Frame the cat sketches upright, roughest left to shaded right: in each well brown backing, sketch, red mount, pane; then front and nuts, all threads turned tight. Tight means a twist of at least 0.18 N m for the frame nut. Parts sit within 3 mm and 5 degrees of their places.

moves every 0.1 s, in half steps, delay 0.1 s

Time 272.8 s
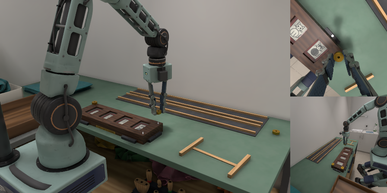C519 R512598497500600500590500543026e463480442

hold
R499516493
R498530488
R500532489
R500524494
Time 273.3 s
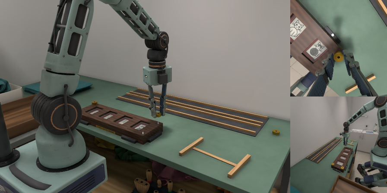C519 R512601496500600500590500543026e464480443

R500518496
R501512498
R500508500
R500506500
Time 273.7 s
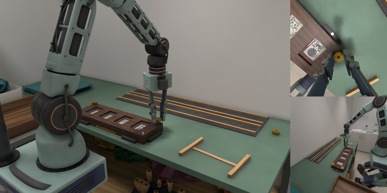C519 R512606495500600500590500543026e465481444

R500506500
hold
hold
R500502500500514500500
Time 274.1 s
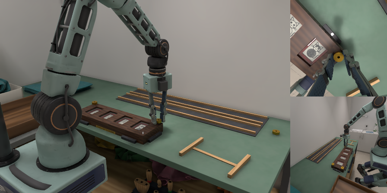C519 R512607495500600500590500543026e466481445

R500502500500534500500
R500504500500564500500
R500504500500590500500
R500504500500602500500
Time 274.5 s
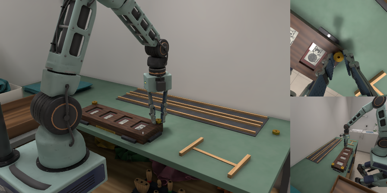C519 R512607495500600500598500518026e465481445

R500504500500606500500
R500504500502606501500
R500504500502604501500
R500504500501604503500
